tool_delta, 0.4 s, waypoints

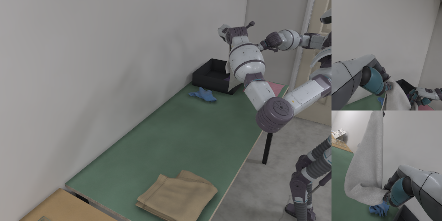R 497 774 1839, -42 91 -1, -91 -42 -3, 0, tips 19 48 152, 31 64 155, 5 61 153. L 351 525 1604, 36 66 65, 63 34 -70, 0, tips 23 -48 153, 30 -65 155, 6 -62 153. Base. Camera 1905, -1 52 85, 100 2 0

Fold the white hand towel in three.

R530496545500500500500t506534484i497474487m501492496 L534485499500500500501t503465483i498526488m501509496 B500500500
